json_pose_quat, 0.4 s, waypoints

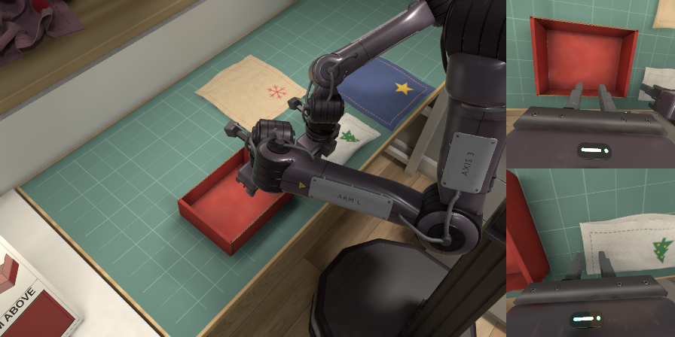R 353 101 31, 6 -6 -100, -4 -100 5, 30. L 365 299 118, 21 -8 -97, -1 -100 8, 30. Base. Camera -25 783 979, 39 -47 -79, -74 -67 3
{"right": {"position": [0.353, 0.101, 0.031], "rotation": [0.027, 0.999, -0.021, 0.032], "gripper": 0.030}, "left": {"position": [0.365, 0.299, 0.118], "rotation": [0.042, 0.993, -0.002, 0.106], "gripper": 0.030}, "base": [0.000, 0.000, 0.000]}

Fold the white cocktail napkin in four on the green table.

{"right": {"position": [0.353, 0.102, 0.017], "rotation": [0.028, 0.999, -0.018, 0.031]}}
